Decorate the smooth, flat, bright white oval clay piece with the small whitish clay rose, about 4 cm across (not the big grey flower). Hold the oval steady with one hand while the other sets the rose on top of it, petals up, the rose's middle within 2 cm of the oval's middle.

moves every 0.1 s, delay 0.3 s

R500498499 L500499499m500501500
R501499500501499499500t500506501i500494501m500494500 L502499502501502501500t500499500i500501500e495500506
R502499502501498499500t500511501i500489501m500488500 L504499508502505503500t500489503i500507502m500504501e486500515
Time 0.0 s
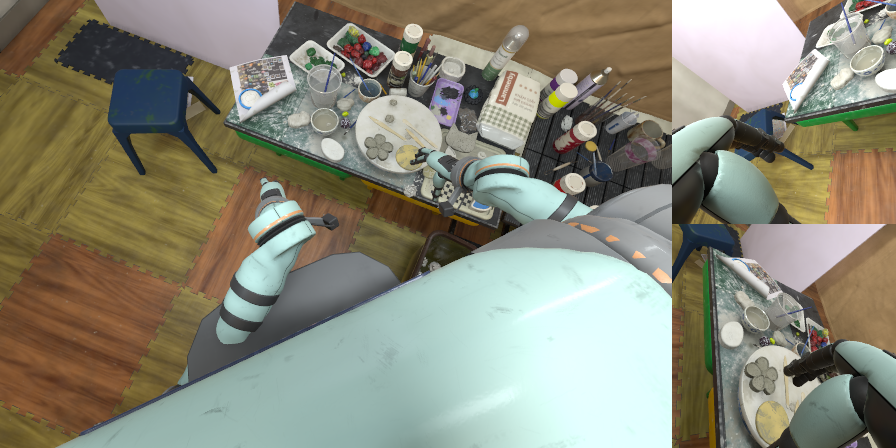C573 R561651318500600500458500591081t513490603i518589604m503590605e622587247 L482646296500600500541500409081t513510603i518411604m503411605e459622211

R503499504502496498500t500511501i500488501m500488500 L507500514503509505500t500498501i500502501m500503500e480499524
R504500506503494497500t500512500i500489500m500488500 L509500518503512507500t500499501i500501501e477497531
R505500507503493497500t500505500i500498500m500499500 L511500520504513507500e480495532
R506500508503492496500t501517500i500490500m500495500 L512500521505514507500e485494530
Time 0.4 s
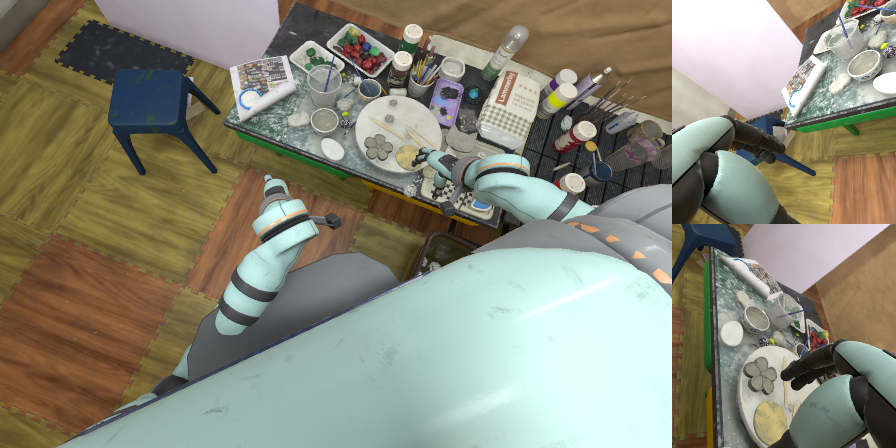C573 R562651319501600501456500590071t513497605i518581606m503582605e622586248 L484647299496600502536503407080t513506605i518415605m503413606e456622214

R506500509504492496500t500503500i500497500m500496500 L512500522505515508500
R506500509504492496500t500510500i500494500 L512500522504515508500
R507500508504491495500t500496500i500501500 L512500522504515508500
R507500508504491495500 L512501522505515508500
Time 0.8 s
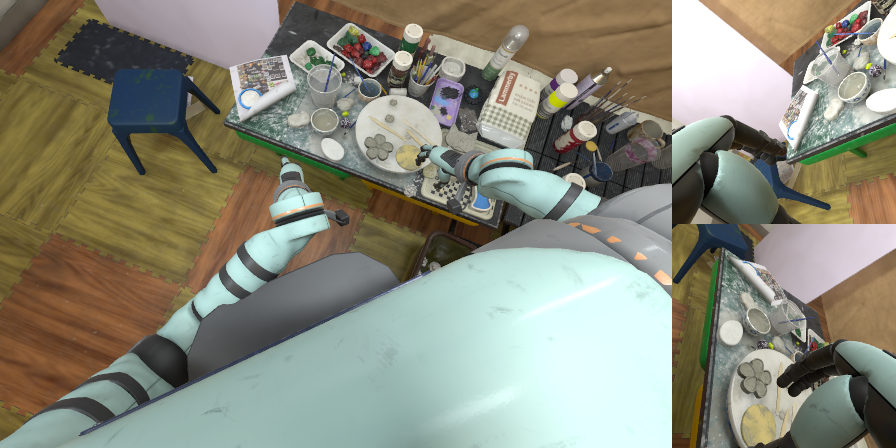C573 R565651322506600506446498584051t513510605i518571606m503575605e624583252 L488647308485598510516512402079t513507604i518416606m503414605e448620227

R507501509504491496500 L512501521505515507500
R507501509504491496500 L512500521505515507500
R507500509504492496500 L512500522504515508500e496483528
R507500509504492496500 L512500522504515508500e498482528
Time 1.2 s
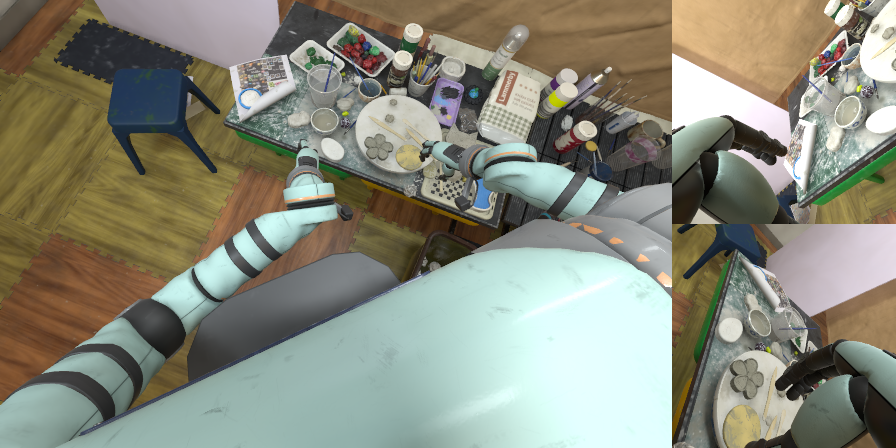C573 R568652327512598513435497576049t513509605i518570606m503571605e626579257 L493648319476595520492519402079t513507604i518416606m503414605e444616239

R507500508504491496500 L512500522505515507500e500482525
R507500509504491495500 L512501521505515507500e501480526
R506500508504492495500 L513501521504515508500e502476529
R506500508503492496500 L512500521504515508500e505473530
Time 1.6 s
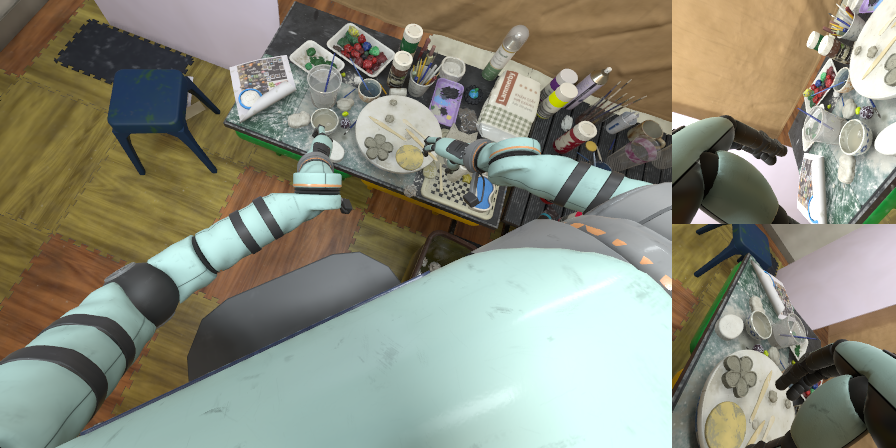C573 R571653331515597521426497567050t513508605i518571606m503571605e627575262 L498649330469590532468522408079t513507604i518416606m503414605e443609250

R506500507503493497500 L511500521504514507500e507473527
R506500506503494497500 L510500520504514507500e511476522
R504500504502495498500 L509499516503512506500e511483515
R502498503502497498500 L506498511502508504500e510489508
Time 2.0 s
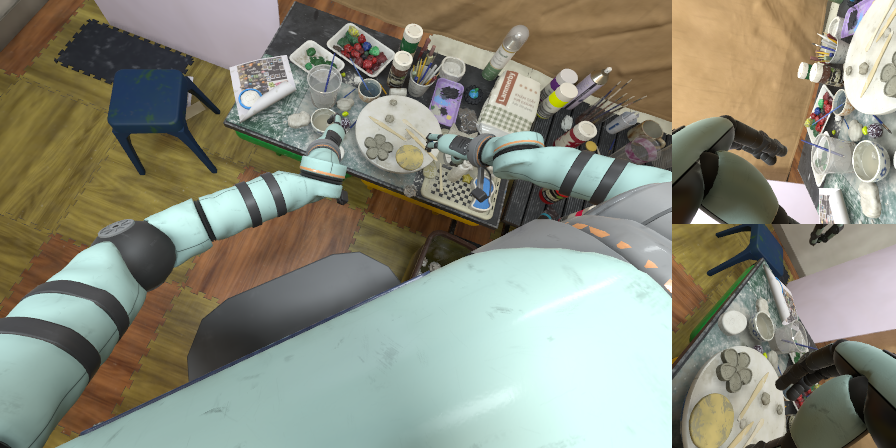C573 R574654336518594528418499557050t513508605i518571606m503571605e627571267 L503650340467583545446522419079t513507604i518416606m503414605e444599262

R501498501501498499500 L503499505502505502500e507494504
L501498501e503497502
Le502500501
hold
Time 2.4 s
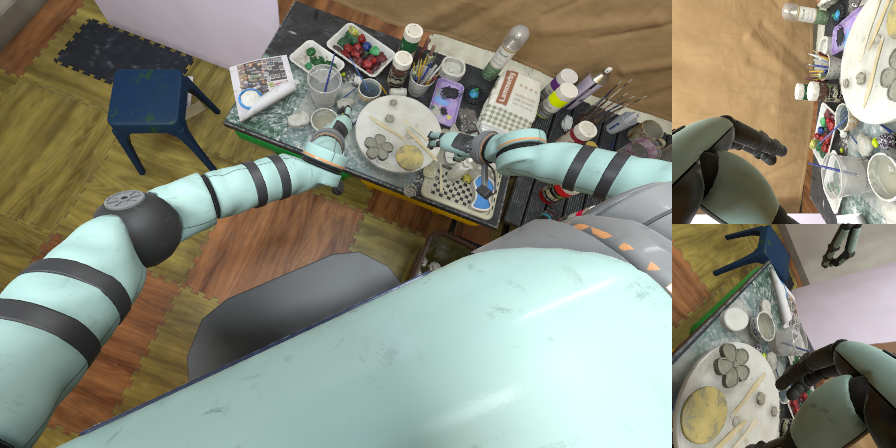C573 R576655338519593532414500552050t513508605i518571606m503571605e627569270 L507651347467578553433520429079t513507604i518416606m503414605e448591269

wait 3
R499497498 L499497498
hold
hold
L500498498
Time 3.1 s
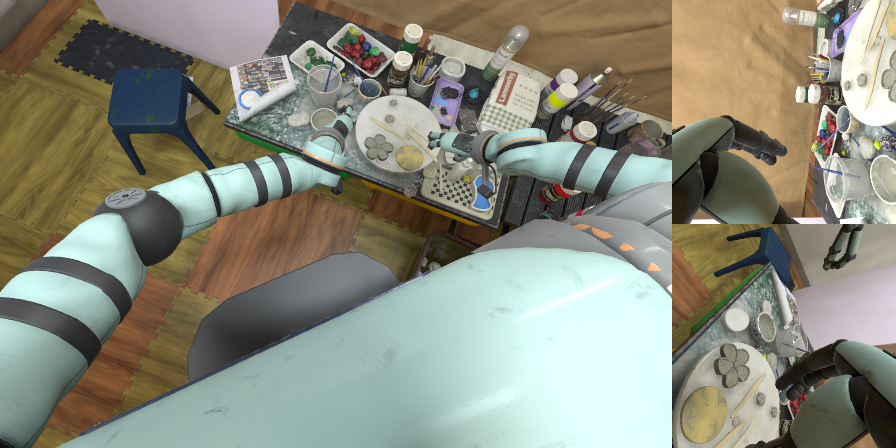C573 R576655338519593532414500551050t513508605i518571606m503571605e627569270 L507651347468578554432520430079t513507604i518416606m503414605e448591269

hold
hold
R500501499 L499502499e501503501
R500506499e499508502 L500507499499500500500e500510502
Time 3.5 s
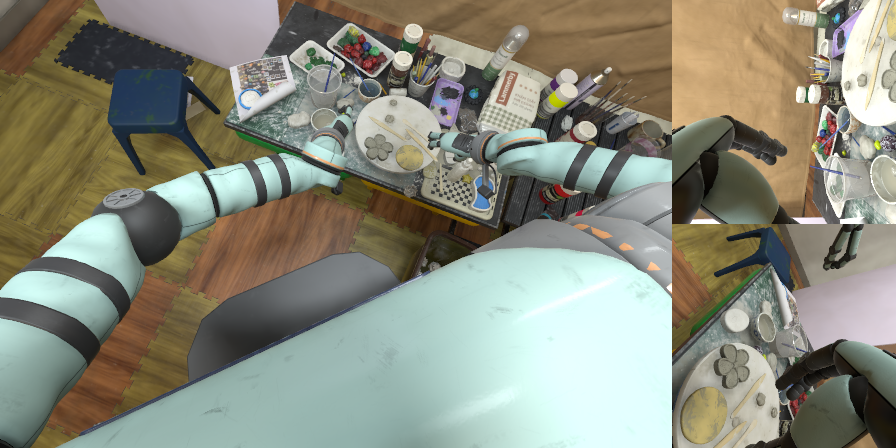C573 R576654338519593532414500551050t513508605i518571606m503571605e628569270 L507650347468578554432520430079t513507604i518416606m503414605e448591269

R500513499500500499500e499513502 L500513499e498518504
R499518499e499517503 L500518499e496524505
R499522499500500500500e498521502 L500523499e496528505
R500524498e498523502 L499525499500500500500e496530505
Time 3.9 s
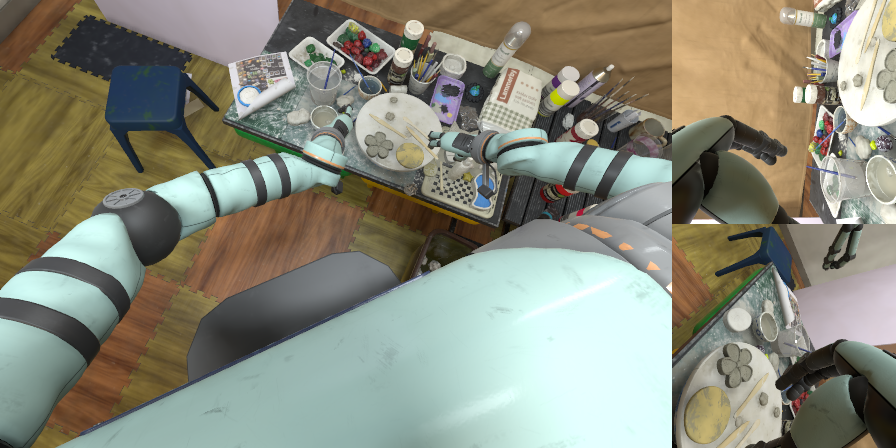C574 R577654337519593532414500551050t513508605i518571606m503571605e628568269 L508650346468578553432520429079t513507604i518416606m503414605e448590268

R500523498500500500500e498523502 L499523499e495530505
R500520499e498521502 L500520499e495529506
R500519499500500500500e499520502 L500519499e494529507
R500520499e498521502 L500520499e494530506
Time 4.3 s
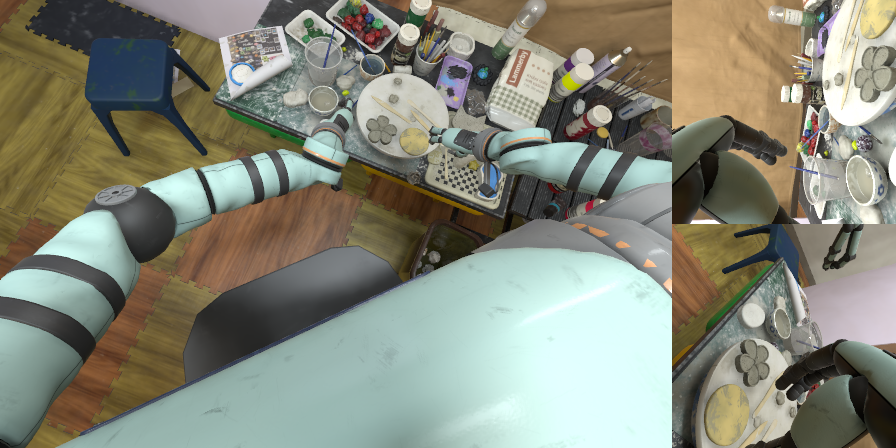C576 R580654330520593531414501551050t513508605i518571606m503571605e630565263 L511650339468579553432519430079t513507604i518416606m503414605e449591264

R499519499e498520502 L500519499e494530506
R500518499e498519502 L499518499500500499500e494530506
R500519499e498520502 L499519499e495530506
R500518499e498519502 L500518499e495529507
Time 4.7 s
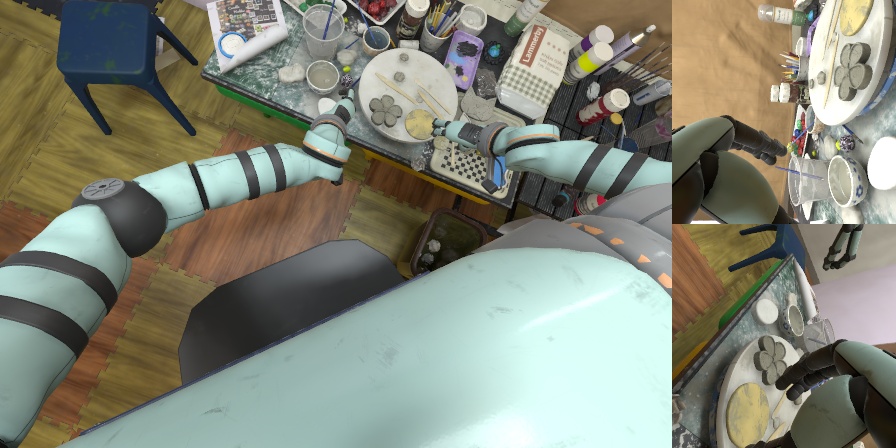C578 R583651323520593531415501552050t513508605i518571606m503571605e633561256 L514647332469579553431519430079t513507604i518416606m503414605e449591261

R499517499e498519501 L500517499e495530507
R499518499e498520501 L499519499e496531506
R500518499e498519501 L499518499e496531506
R500517499e497518501 L500516499e497531507
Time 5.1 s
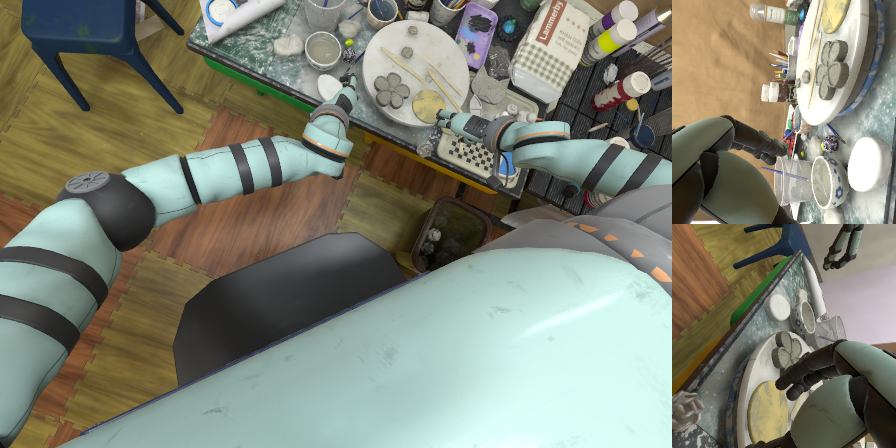C580 R587647315520593530415501553050t513508605i518571606m503571605e635556249 L518643326470579553431520431079t513507604i518416606m503414605e449591257

R500517500e497519501 L500516500e497532507
R499516500e497519501 L499516500e497532507
R499514500e497517501 L499514500501500501500e497531507
R499510500501500500500e497513500 L500509500e497530508
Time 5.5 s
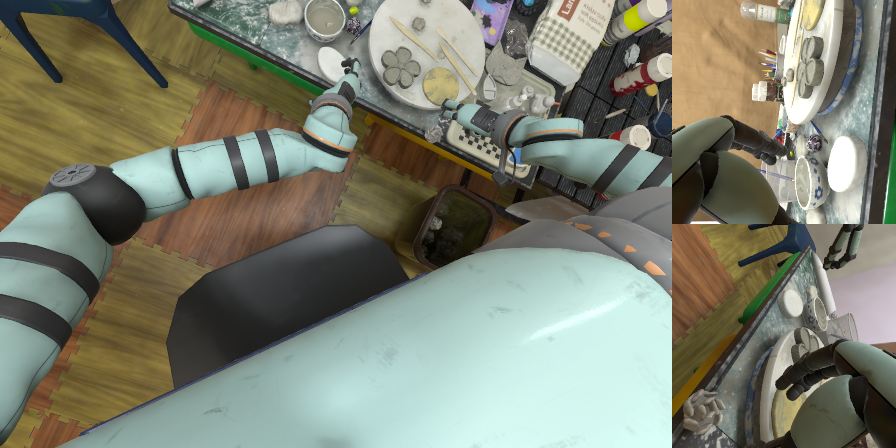C580 R590641307521593530416501553050t513508605i518571606m503571605e637550240 L522638318470579553430520431079t513507604i518416606m503414605e450591253

R500506499e498508500 L500504500e498522506
R500500500501500500500e499504500 L499499500501500500500e500509503
Re500502500 Le501499501
R500499498501500500500 L500498498501500500500
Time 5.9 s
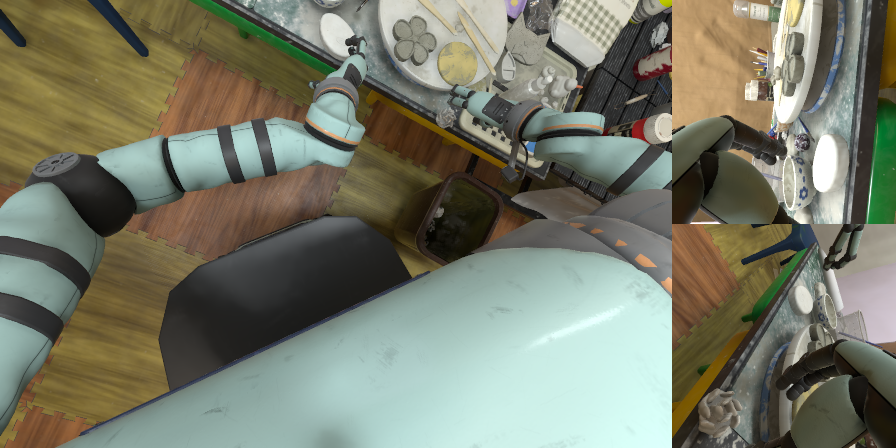C602 R594633299521593530416501555050t513508605i518571606m503571605e639543230 L526629311470579554429520433079t513507604i518416606m503414605e451591249

hold
hold
R500508499 L500501500500500501500
R500517499 L501502501501501502500
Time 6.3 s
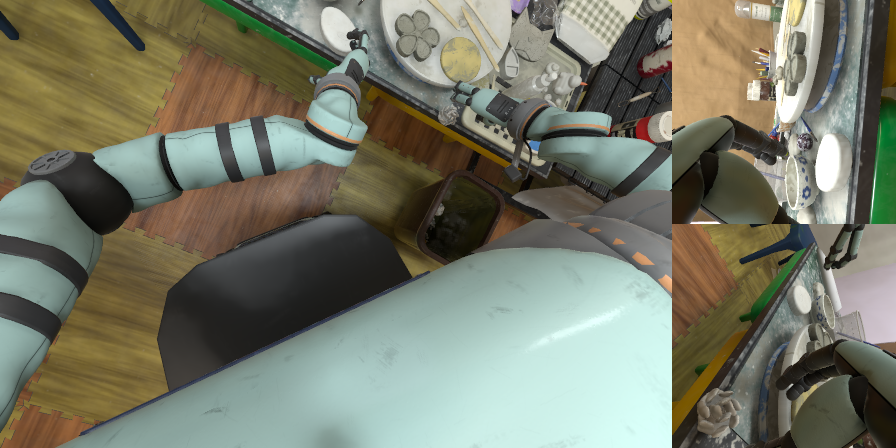C602 R594632299521593532416500555050t513508605i518571606m503571605e638543229 L526628311470578555429520433079t513507604i518416606m503414605e451592250

R499521499 L502502502502503502500
R499521499 L503502503502504503500
R500517499 L503503503502504504500
R500514499 L503504504503504504500
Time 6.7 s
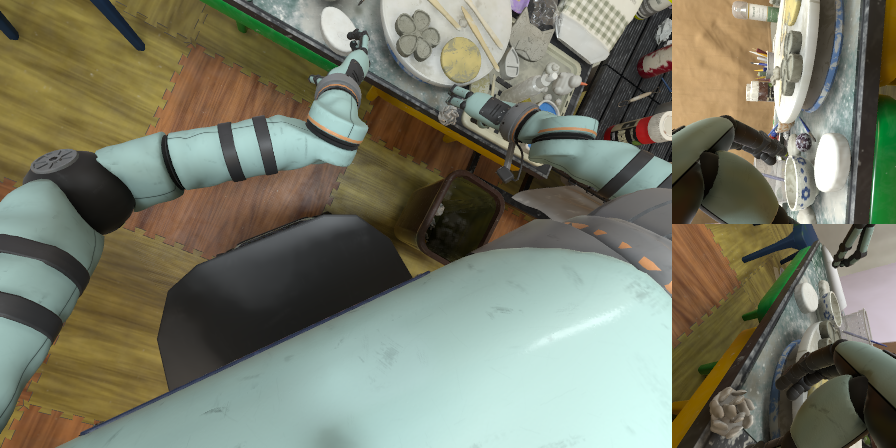C602 R594637298521593532416500555050t513508605i518571606m503571605e638546228 L526628311470577556427520434079t513507604i518416606m503414605e452592250

R500512498 L504505505503505504500
R499509499t500501500i500499500m500497500 L504505505503506505500
R499504499t500507500i500493500m500491500 L504504505503506505500
R500501499t500511500i500489500m500488500 L504504505503506505500
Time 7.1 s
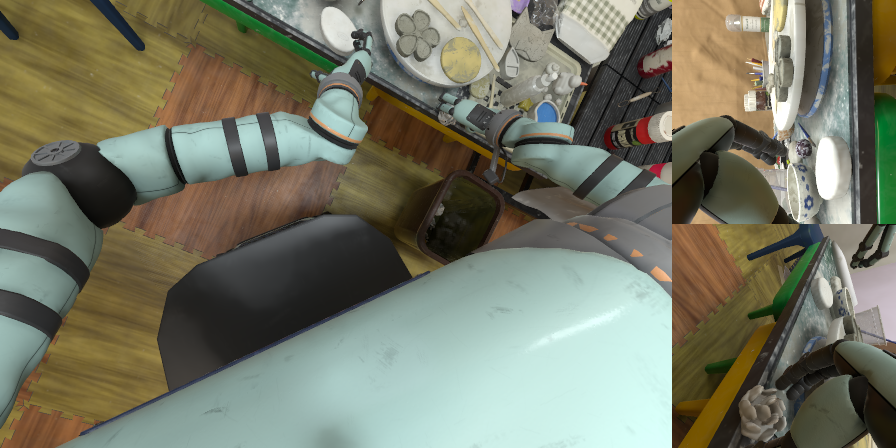C602 R594645298521593532416500555050t513508605i518571606m503571605e637554229 L528630313469573561422518440079t513507604i518416606m503414605e453590252

Rt500511500i500489500m500488500 L504505505503505504500
Rt500509500i500489500m500495500 L504505505503505504500
Rt500500499i500498499m500499499 L504505505503506505500
Rt500505499i500496499m500498499 L504505505503506505500
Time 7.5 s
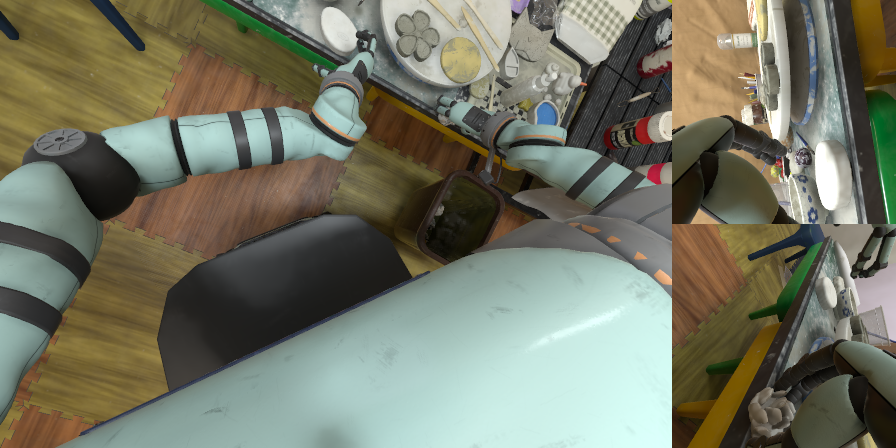C602 R594647298520593532416500555037t513514605i517566606m503562606e636556229 L530633316469567567416514447079t513507604i518416606m503414605e455588254

Rt500509498i500493498m500496498 L504504505503505505500
Rt500512498i500491499m500495499 L504504505503505505500
L503503505503505504500
Ri500491499 L502502504502505503500
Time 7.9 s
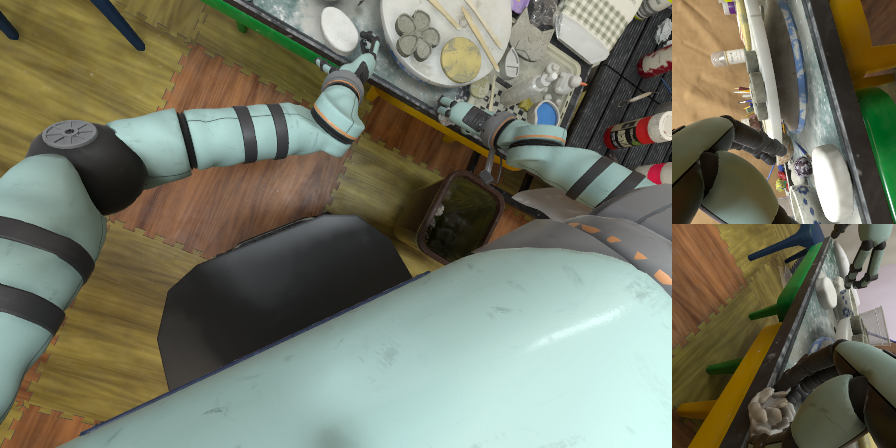C602 R594647298520593532416500555036t513515605i518565606m503562606e636556229 L532635319470561573411510455079t513507604i518416606m503414605e457586256

R501498499 L502502503502504503500
R501494499 L502502502502503503500
R500485499 L502500501501502502500
R498476498 L501500501501501501500e503503497
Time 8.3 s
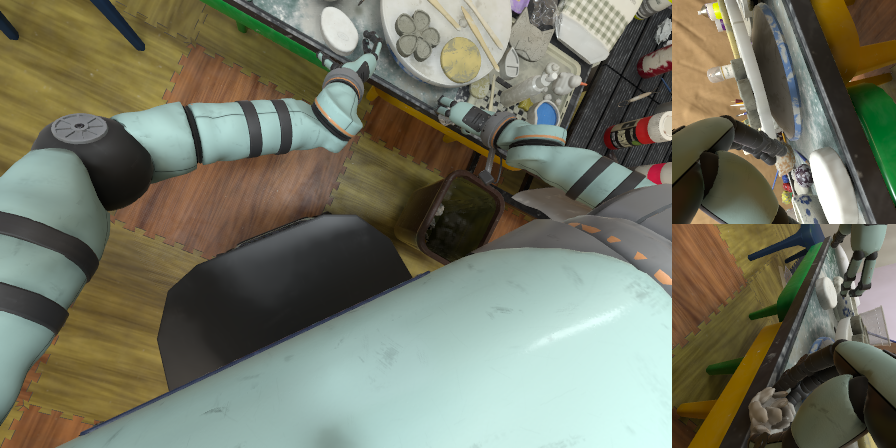C602 R594647298520593532416500555034t513516605i518564606m503561606e636556229 L533637322472557577408506462079t513507604i518416606m503414605e459584257

R498469496 Le502504496
R498465496
R498470497
R499479498
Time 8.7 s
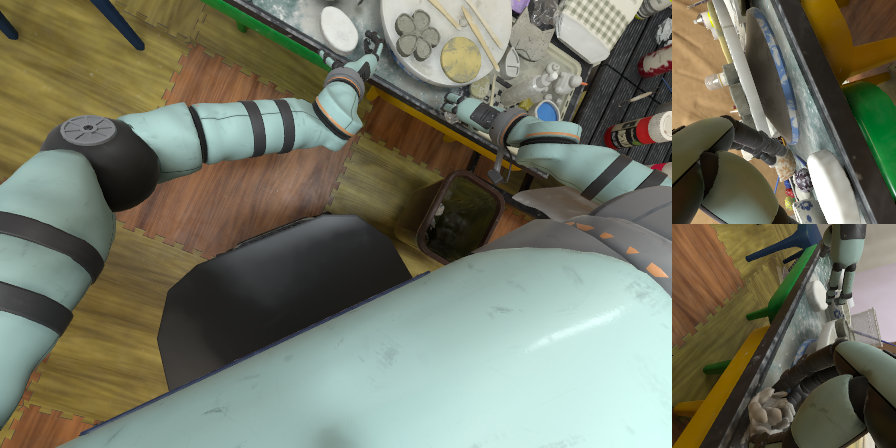C602 R594640298521593531416500555034t513515605i518563606m503561606e637551228 L534638323472554579407504465079t513507604i518416606m503414605e461584256

R499488499
hold
R500498499
hold
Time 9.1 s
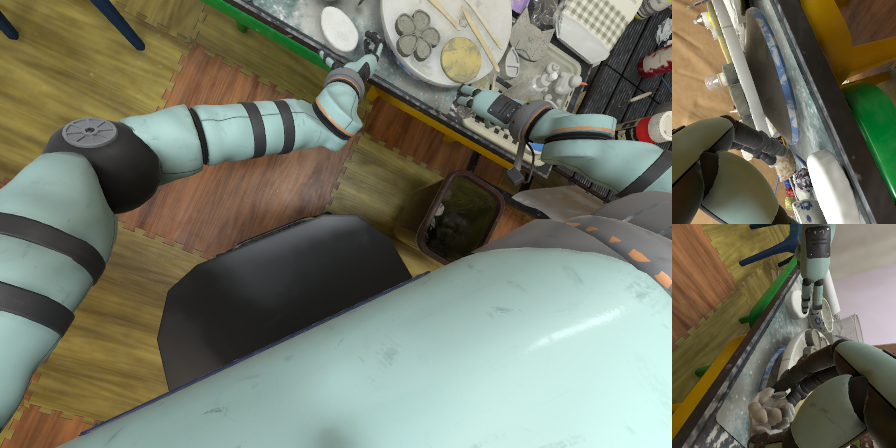C602 R593629297521593531416500555034t513515605i518563606m503561606e638541227 L534638323472554579407504465079t513507604i518416606m503414605e461584256

R498498500 L499499500500501500500
R491497505499500501500 L500505506499502501500
R482495511 L502511513499502502500
R472494518498500501500e501510532 L502513515499502502500
R465493522498499502500 L500512514499501502500
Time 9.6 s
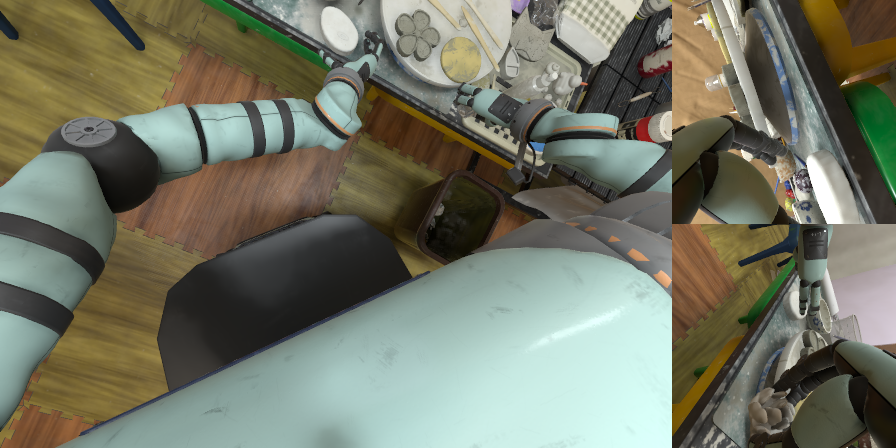C602 R592629297521593531416500555034t513515605i518563606m503561606e638540227 L534639323473555579406503466079t513507604i518416606m503414605e461584256

R461492525498499502500 L498509511
R460492526497499502500 L497506508t500496500i500499499m500503500
R460493527497499502500 Lt500490500i500505499m500508500
R460494528497499502500 L499499500t500487500i500508499m500512500
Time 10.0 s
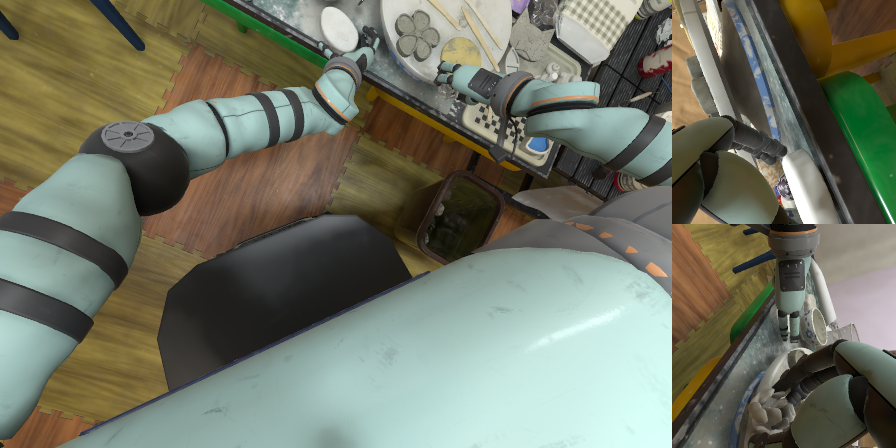C602 R579627306518594528416500554034t513515605i518563606m503561606e638545239 L534645330472555579406500467079t513507604i518416606m503414605e468583255

R461495528496499503500 Lt500488500m500512500
R461496528496498503500 Lt500494500i500509499m500511500
R461497528496498503500 Li500501500m500500499
R461497528496499504500 Lt500492500i500502501m500500499
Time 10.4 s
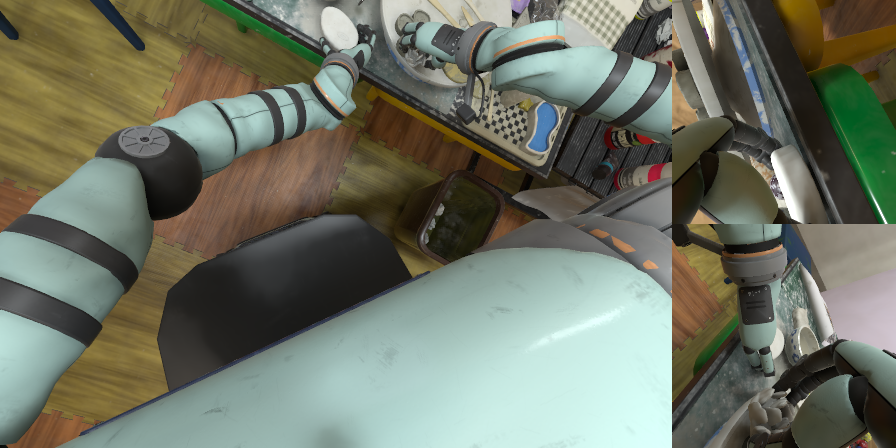C602 R561625318516596524415501553034t513515605i518563606m503561606e634551259 L534647332473555579405500467061t513497604i517422606m504423605e472582254

R461498528496499504500 Lt500486500i500503501m500500499
R463501526497498503500 Li500506500m500503500
R471511516498498502500 Li500508500m500505500
R480521505499499502500
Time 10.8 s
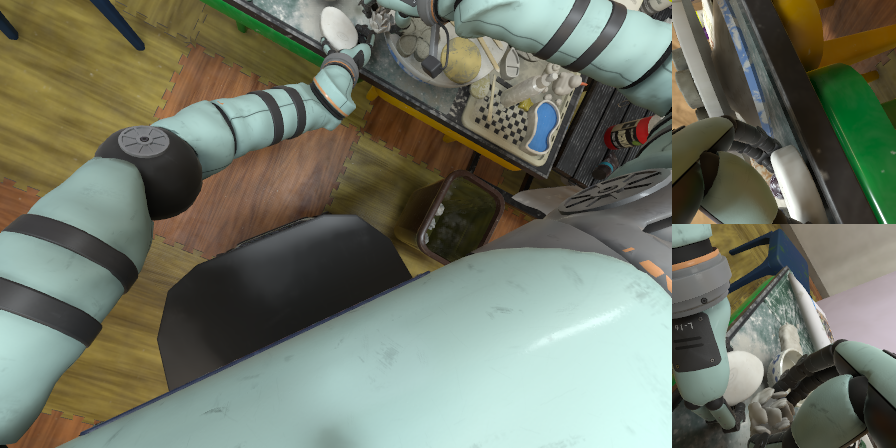C602 R544625330512598518415501552034t513515605i518563606m503561606e624560277 L534647332473555579406500467059t513495604i517424605m503424605e472582254

R489522498
R495517495
R498509496
R499502498t501511498i499492499
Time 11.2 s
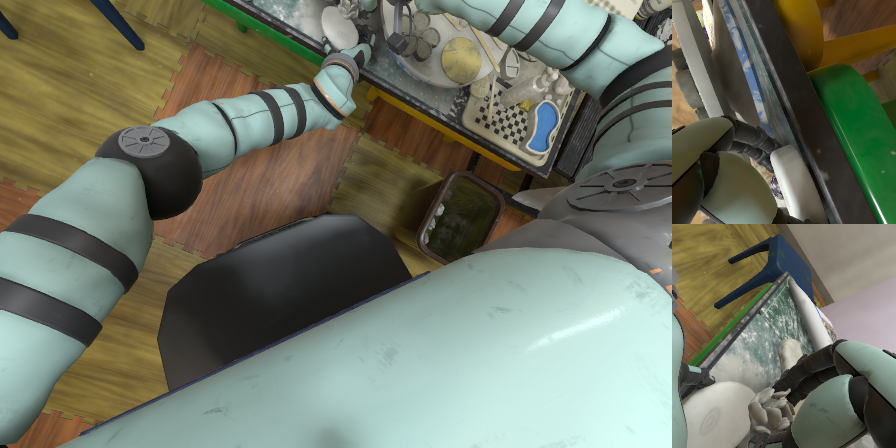C602 R533632336509599515414500550034t513515605i518563606m503561606e613571284 L534647331473555579406500467057t513494605i517424605m503424605e472582254

hold
hold
R500504499
R500510498
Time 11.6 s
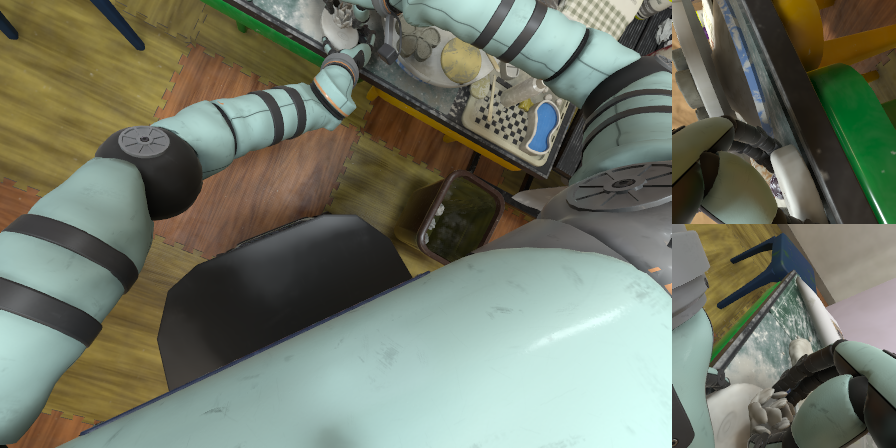C602 R532636335509598515413500550034t513515605i518563606m503561606e612575283 L534647331473555579406500467057t513494605i517424605m503425605e472582254

R500511498
R500509499
R500507499
R499505498t501509499i500494499
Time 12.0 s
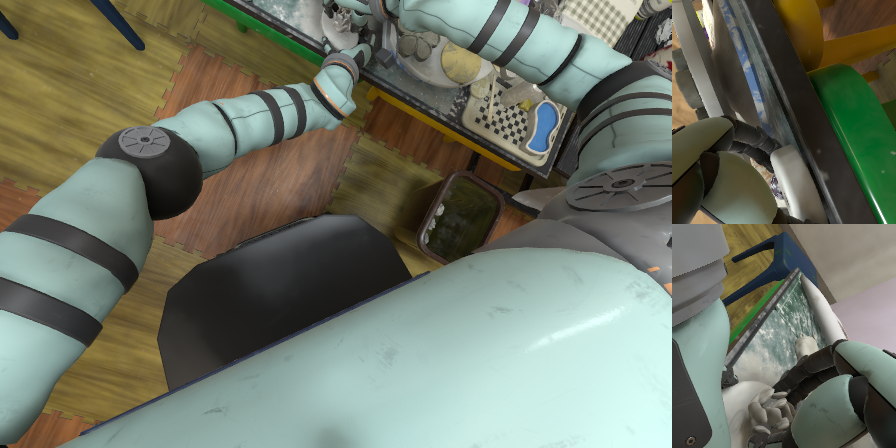C602 R532639335508599515414500550034t513515605i518563606m503561606e611576282 L534647331473555579406500467057t513494605i517424605m503425605e472582254

R500502499t500503500i500498500m500499500
Rt500499500i500501500m500501500
Rt500499500i500502500m500502500
R500501499t500499500i500503500m500502500
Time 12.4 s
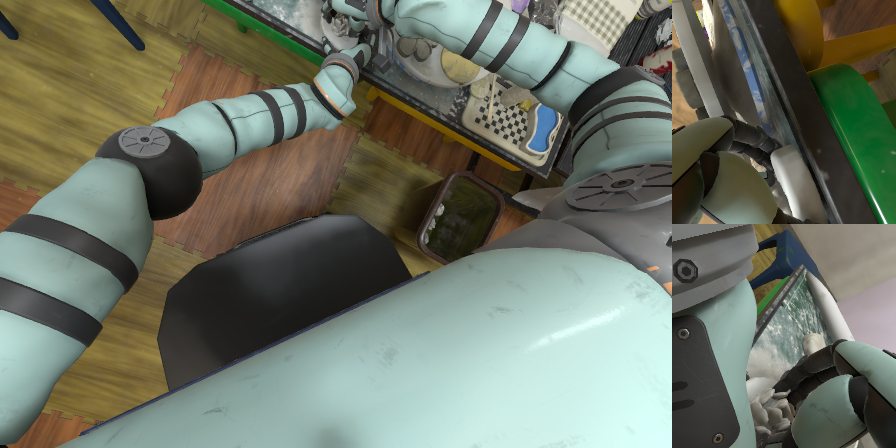C602 R532642335508598515414500550034t513515605i517563606m503561606e610579281 L534647332473555579406500467057t513494605i517424605m503425605e472582254

Rt501498500i500504500m500503500
Rt500495500i500508500m500507500
Rt500494500i500509500m500507500
Rt500494500i501509500
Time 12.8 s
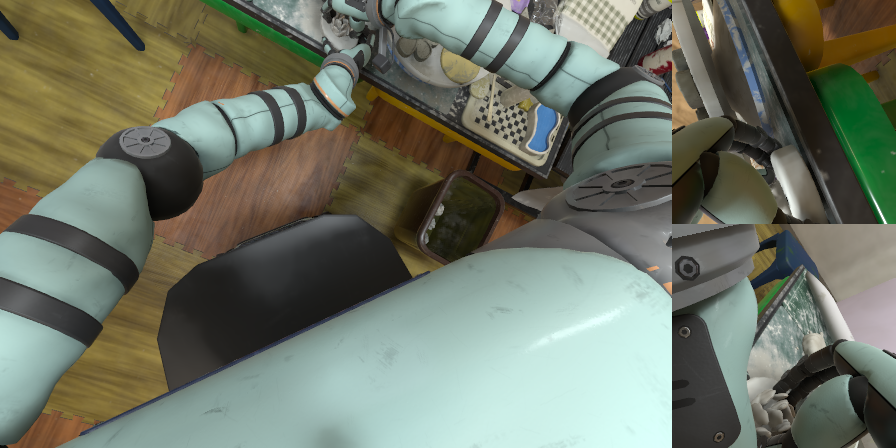C602 R532642335508598515414499550038t513513605i517563605m503563606e610579281 L534647332473555579406500467057t513494605i517424605m503425605e472582254

Ri501507500
R501498499i501500500
R501489499t500496499i500498500
R501477499500500500500t500494499i500501500m501504499 Lt501491499i500505500m501503500
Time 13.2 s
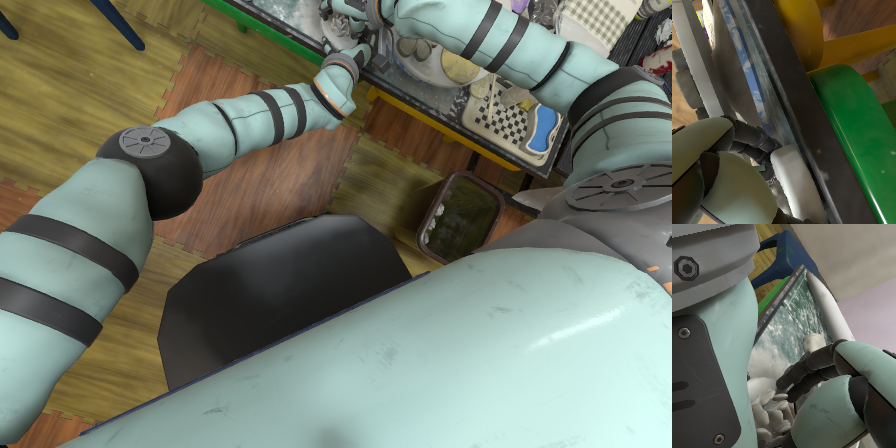C602 R532642335508599515414500550049t513509605i518572605m503570606e610579281 L534647332473555579406500467057t513494605i517424605m503425605e472582254

R504467498t500496500i500504500m501506500 Lt500497500i500502500m500501500
R509461498t500498500 Lt500501500i500499500m500499500
R515460497m500503500 Lt500501500i500498500m500499500
R520462496 Lt500502500i500498500m500498500
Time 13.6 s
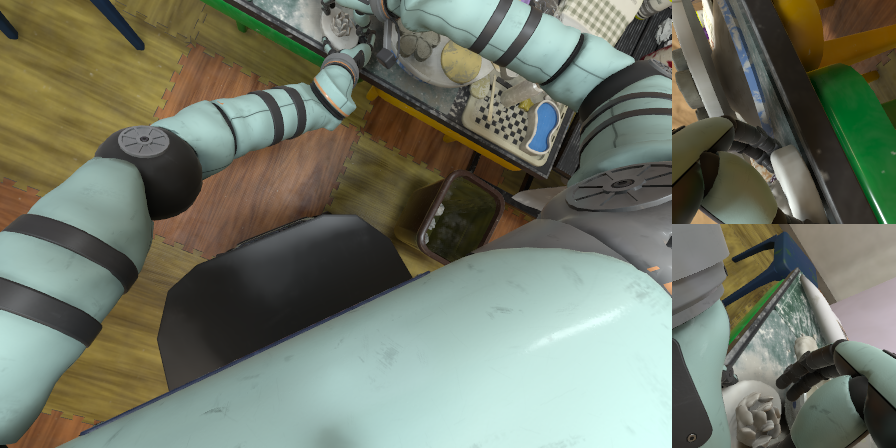C602 R533636335509599515414500550055t513504604i518572605m503572605e611576282 L534647331473555579405500467057t513494605i517424605m503425605e472582254

R518470497e514470497 Lt500502500i500497500m500497500
R512479497 L500497497t500507500i500495500m500494500
R506489498 L502493491t500510500i500494500m500491500
L503488483t500509500i500494500m500494500
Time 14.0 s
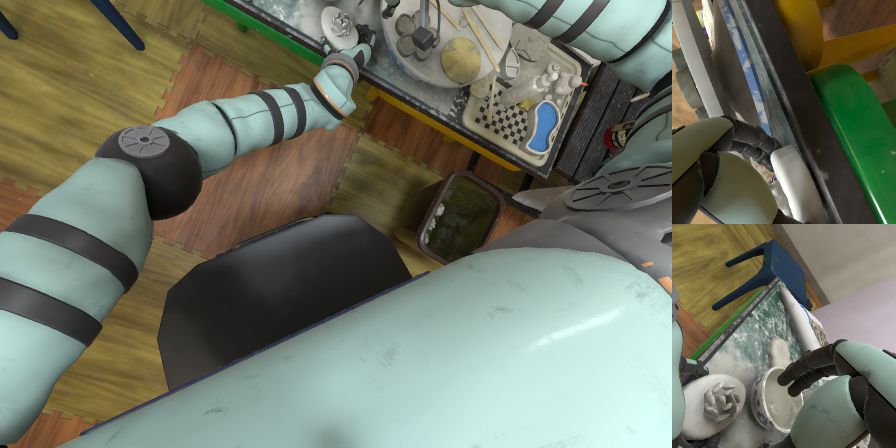C602 R540620334509598515414500550060t513503604i518575605m504576605e619561283 L534647332473555579406500467061t513496604i517422605m503423605e472582254

L501483475i500497500
R500498499 L498479469
L494478466
L492480468
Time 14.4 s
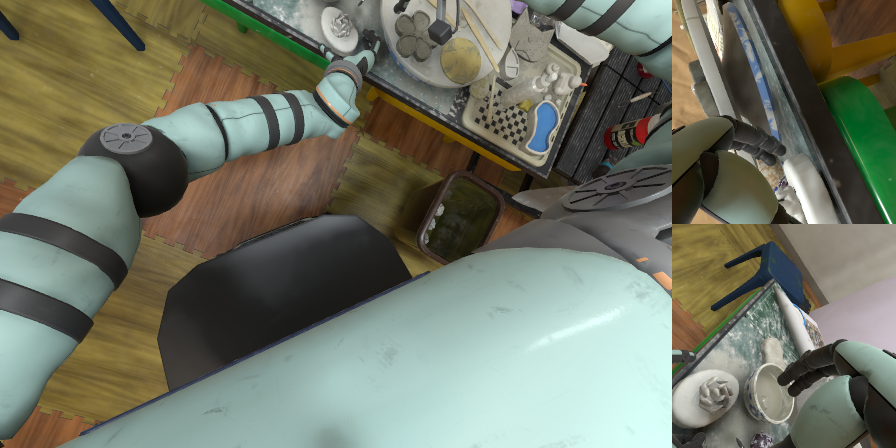C602 R542617333509599515413500550060t513503604i518576605m504576605e622555282 L535644327473555579405500467079t513506605i517414605m503415605e468583255

L493485475
L495489483
L498494491
hold
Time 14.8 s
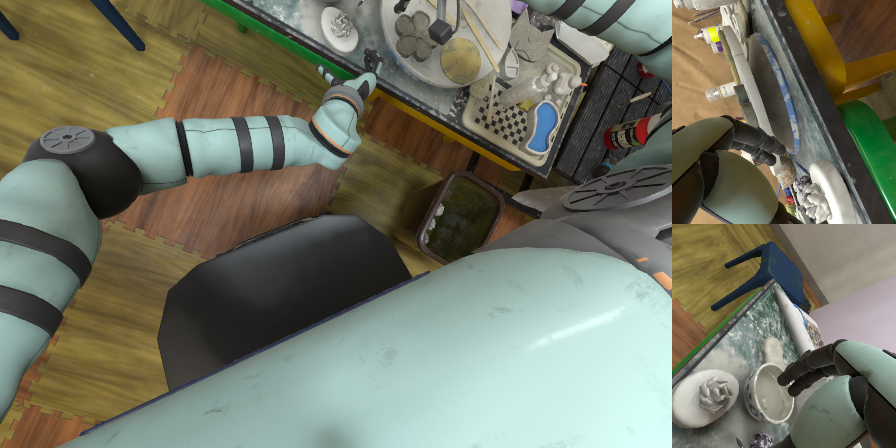C602 R542616334509599515413500550060t513503604i518576605m504576605e622555282 L533636313473555579405500468080t513507604i517414605m503415605e455587254

hold
hold
hold
hold
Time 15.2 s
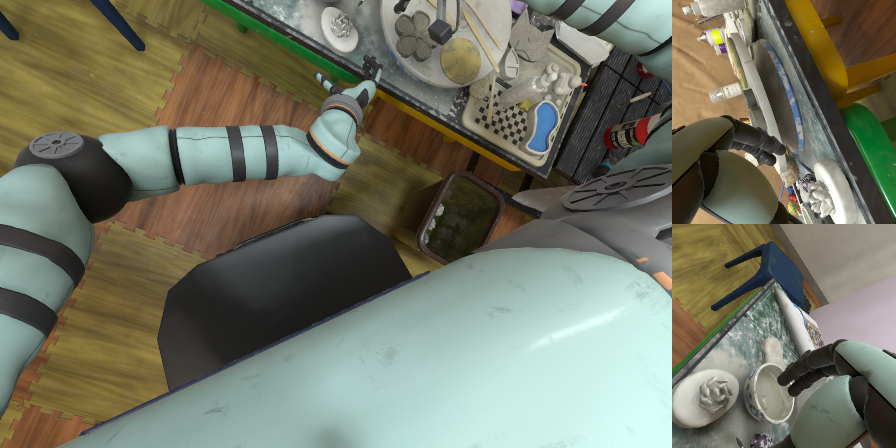C602 R542617334509599515413500550060t513503604i518576605m504576605e622555282 L532634310473555579405500467080t513507604i517415605m503415605e452589253

hold
hold
hold
hold
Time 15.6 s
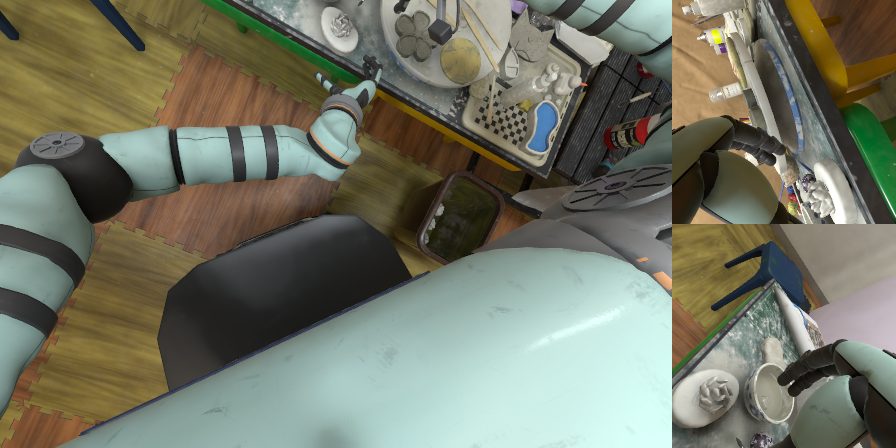C602 R542617334509599515413500550060t513503604i518576605m504576605e622555282 L532634310473555579406500467080t513507604i517415605m503415605e453589253

hold
hold
hold
hold
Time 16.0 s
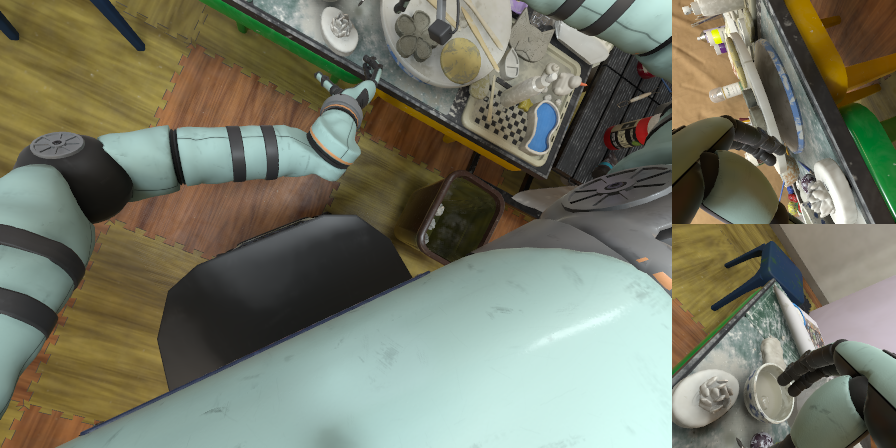C602 R542617334509599515413500550060t513503604i518576605m504576605e622555282 L532634310473555579406500467080t513507604i517415605m503415605e453589253

done
